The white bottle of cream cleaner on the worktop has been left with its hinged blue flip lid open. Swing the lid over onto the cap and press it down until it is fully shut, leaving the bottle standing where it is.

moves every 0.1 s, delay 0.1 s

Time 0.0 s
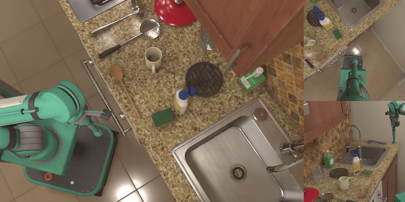C576 R454753289511599490500489401040e353702285

hold
R508501501501497498500
R521502504504493495500
R535503508506489493500
R546505511507487491500
R551506512508486490500
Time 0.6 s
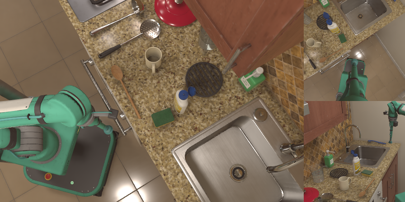C576 R465754291519598497512495401040e356702286

R552506512508486489500
R552505513508486488500
R551506513508486489500
R551506513508486489500
R552506514508486488500
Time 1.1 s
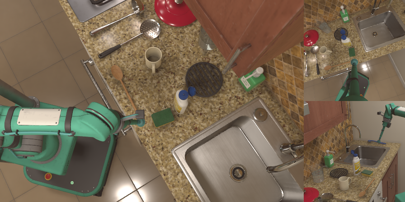C576 R493758298534592518538505408040e370701288

R551507515508486488500
R550507516508486489500
R550508517508486489500
R550508517508486488500
R549509519508486488500
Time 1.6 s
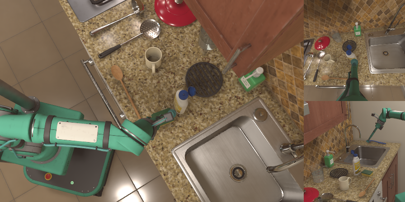C576 R521763307542581541562507422040e391703286

R548510521508486488500
R543511521509486488500
R536511521509486489500
R527509519508487490500
R518508517506490491500
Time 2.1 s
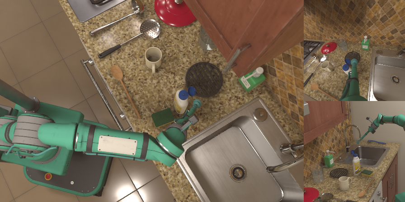C576 R544769318542566563581503442040e415711282

R509505511504494494500
R503501505502497497500
hold
hold
hold
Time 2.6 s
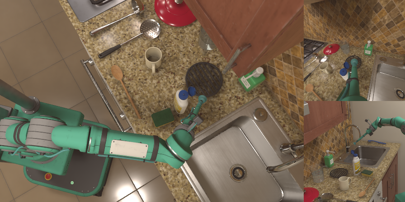C576 R549771322541560569586500449040e422716281

hold
hold
R498498499
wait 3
R499508502
R499518504
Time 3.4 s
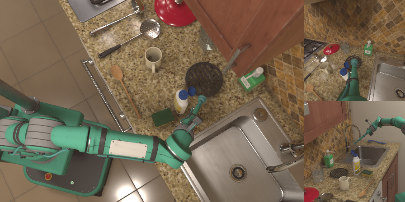C576 R548771322541560569586500449040e422715281

R499525507
R501525509
R503522511
R504517511
R502510510
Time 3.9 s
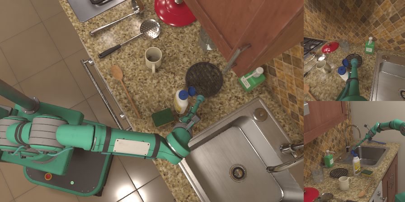C576 R549783326541560569586500449040e424718283

R499506508
R495501505
R493496502
R492491501
R492488501
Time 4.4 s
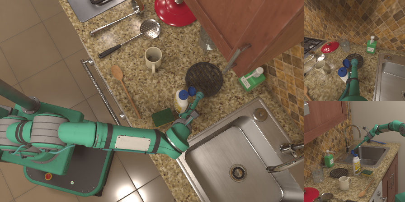C576 R548786330541560569586500449040e423718284

R490487502
R488487503
R486490503
R485494503
R484498502
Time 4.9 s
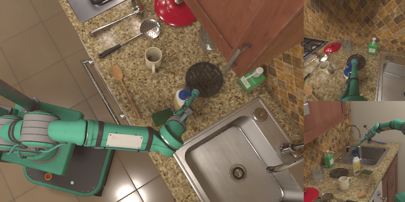C576 R543781331541559569586499449040e417714285

R485499501
R485501500
R486504501
R489506501
R491508502
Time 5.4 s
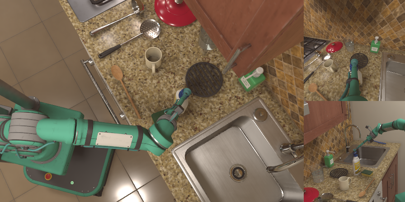C576 R535781332541559569586499449040e410712285

R494507502
R497507502
R499506501
R499505500
R499504500
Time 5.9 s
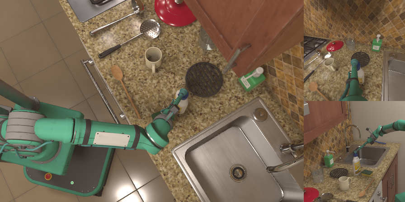C576 R533785333541559569586499449040e409712286

R500502500
hold
hold
R498494499
R496485497
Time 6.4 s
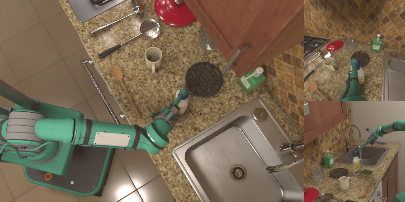C576 R532786333541560569586500449040e409712286

R491474492
R484467487
R477465482
R472467479
R473472479
